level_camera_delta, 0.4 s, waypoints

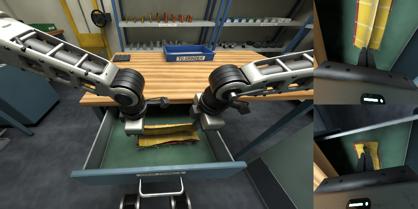R 149 325 235, -1 98 18, 7 18 -98, 3. L -61 327 222, -1 98 19, 2 19 -98, 3. Base. Head -3 43. Camera 1115, 0 68 73, 100 0 0

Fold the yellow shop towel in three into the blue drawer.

R499475524491500499500 L498476524490500500498 B500500500 E501500
